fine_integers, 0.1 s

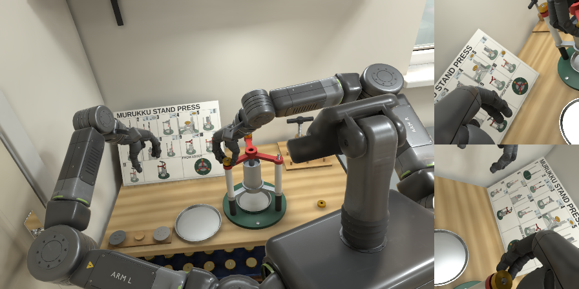R 485 65 245, -1 0 -100, 87 49 -1, 20, tips 15 30 124, 24 65 125, 6 63 125, -10 41 57, -22 41 51. L 567 287 271, 0 0 -100, -65 76 0, 59, tips 15 -10 124, 24 -84 125, 7 -84 125, -10 -41 66, -21 -39 60. Base. Camera -173 287 794, 78 -23 -58, -36 -93 -11
48494,6458,24499,-15829,-27062,52,1959,1485,2954,12396,2406,6491,12544,649,6336,12480,-970,4130,5659,-2170,4091,5134,56691,28705,27134,10878,-29469,38,5948,1502,-964,12408,2389,-8397,12519,655,-8426,12543,-963,-4056,6599,-2147,-3899,5988,0,0,0

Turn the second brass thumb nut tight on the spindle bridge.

48497,6643,24492,-22195,-22220,2,466,1885,4809,11796,2211,5420,12248,620,5476,12167,-1024,4205,5614,-2136,4098,5109,56679,28738,27137,10880,-29470,58,5929,1506,-943,12407,2386,-8416,12519,652,-8446,12546,-965,-4059,6613,-2138,-3885,5998,0,1,1
